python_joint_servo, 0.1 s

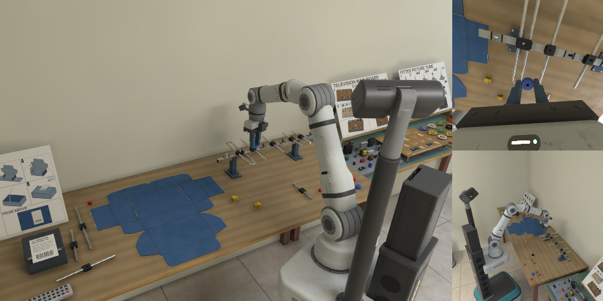R joints 20 26 88 0 67 -20, 586 -195 181, -1 1 -100, -1 -100 -1, 25. Torso joints 386. Base. Camera -329 1010 1003, 58 -65 -49, -74 -68 2
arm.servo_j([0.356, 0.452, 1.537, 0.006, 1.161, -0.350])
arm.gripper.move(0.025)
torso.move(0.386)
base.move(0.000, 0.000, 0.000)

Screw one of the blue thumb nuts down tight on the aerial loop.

arm.servo_j([0.321, 0.573, 1.339, 0.001, 1.228, -0.355])
arm.gripper.move(0.014)
